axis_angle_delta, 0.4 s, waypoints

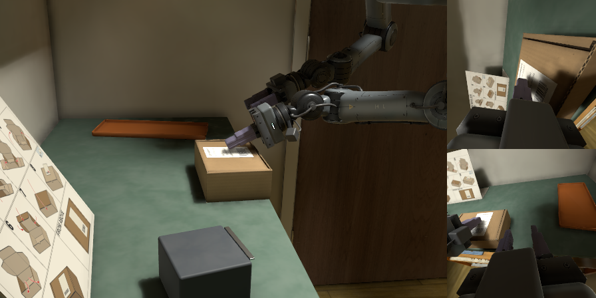R 371 -197 940, 91 12 -41, 13 -99 0, 40. L 470 -14 893, 90 -1 -44, -44 1 -90, 0. Base. Camera 691 1007 1242, -18 -93 -33, -98 19 2

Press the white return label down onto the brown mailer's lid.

right position: 0.1 0.0 0.0
left position: -0.3 0.0 -1.4; rotation: -0.04 -0.53 0.85 0.1; gripper: 0.0
base: 0.0 0.0 0.0
